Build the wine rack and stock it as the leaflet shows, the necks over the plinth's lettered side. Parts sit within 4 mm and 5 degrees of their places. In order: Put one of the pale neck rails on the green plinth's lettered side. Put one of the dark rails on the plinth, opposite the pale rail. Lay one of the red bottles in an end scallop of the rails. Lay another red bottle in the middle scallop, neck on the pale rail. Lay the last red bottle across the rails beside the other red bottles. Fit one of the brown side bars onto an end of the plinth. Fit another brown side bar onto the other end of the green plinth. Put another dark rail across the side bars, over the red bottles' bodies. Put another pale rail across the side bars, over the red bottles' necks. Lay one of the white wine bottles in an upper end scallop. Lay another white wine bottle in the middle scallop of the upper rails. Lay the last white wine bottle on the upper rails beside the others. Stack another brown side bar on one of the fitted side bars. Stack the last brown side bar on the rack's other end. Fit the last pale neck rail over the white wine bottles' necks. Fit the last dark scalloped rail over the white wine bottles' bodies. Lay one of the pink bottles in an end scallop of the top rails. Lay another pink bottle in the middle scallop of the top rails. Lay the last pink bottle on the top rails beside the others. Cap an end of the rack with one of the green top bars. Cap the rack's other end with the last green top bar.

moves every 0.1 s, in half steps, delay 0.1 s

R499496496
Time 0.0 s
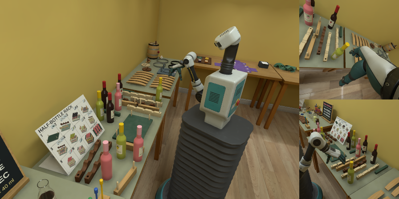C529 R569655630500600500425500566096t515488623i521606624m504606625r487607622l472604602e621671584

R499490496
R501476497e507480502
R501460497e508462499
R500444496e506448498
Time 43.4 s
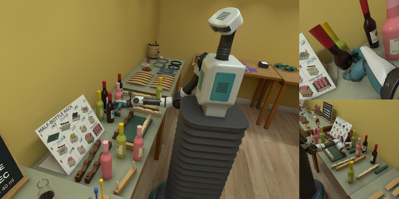C529 R444702559434543438432500573055t515511624i521580626m504582625r487579622l472573609e568665547

Rt502528495i500489498m500492499r500497500l500505500
Rt503537491i500483498m500490498r501495499
hold
Rt502535491i499481497m500488498l500499500
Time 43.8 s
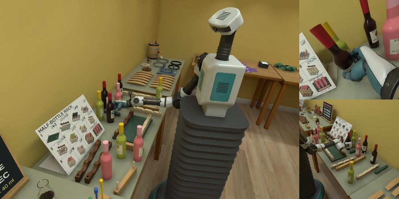C529 R444702559434543438432500573051t515515624i521580625m504581625r488579622l472577609e568665547

R500494500
R502490499
R502482499
R501472497499500503500
R499460498
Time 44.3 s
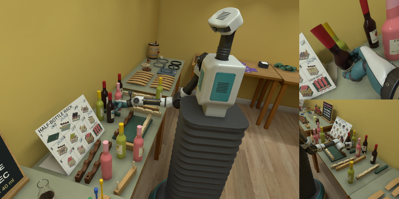C529 R444702559434543438432500573051t515514624i521579625m503581626r488579621l472576609e568665547

R501452497
R504450499
R504456499
R502468499
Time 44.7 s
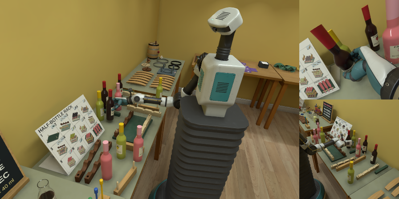C529 R444694559433542438432500573051t513514624i520579625m503581626r487579621l472576609e570666547

hold
hold
hold
Rt505535491m501488497
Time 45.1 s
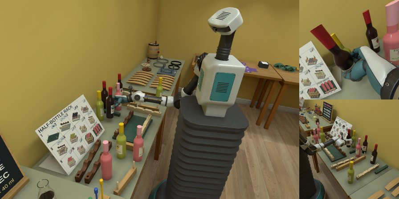C529 R444691559433542438432500573051t513514624i520579625m503581626r487579621l472576609e570666547

hold
R503492497
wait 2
R501494497
hold
R503492497502498499500
R513492495513492501500
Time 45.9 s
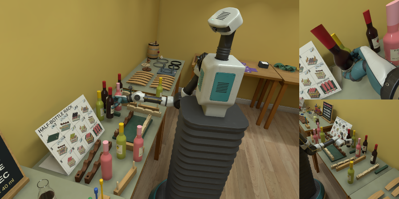C529 R444691559433542438432500573051t514514624i520579625m503581626r487579621l472576609e570666547

R524490495527484503500
R530492495530478501500
R530490495532478500500
R529492493532478500500
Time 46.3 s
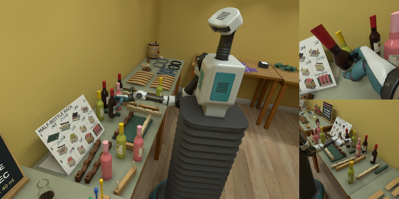C529 R449691558441552439424487563051t514514624i520579625m503581626r487579621l472576609e573666549

R529492493533478502500
R529492493531476503500
R529492493530476501500
R528492494530476501500
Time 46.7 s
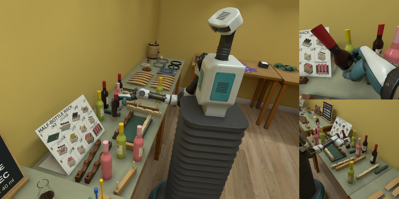C529 R455692557450566444415473545051t514514624i520579625m503581625r488579621l472576609e578667553

R530492495531476503500
R530494495531476503500
R530494495531476503500
R529494493529476504500
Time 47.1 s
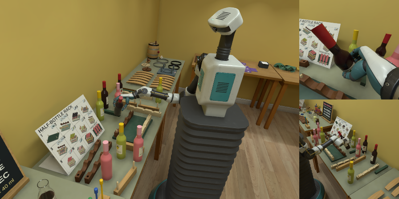C529 R461692557458577452409464522051t515514624i520579625m503580625r488579621l472576609e581666556

R529494493529476504500
R530494495529474504500
R530494495529474502500
R530496495529474502500
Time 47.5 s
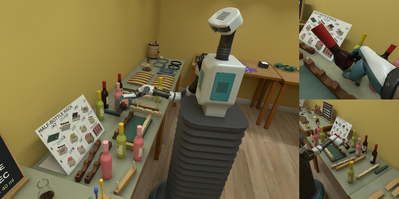C529 R466692556462584462409459500051t515514624i521579625m503580625r488578621l472576609e584666559

R528496496527474504500
R530496495527474504500
R531496497527474504500
R531496497527474504500
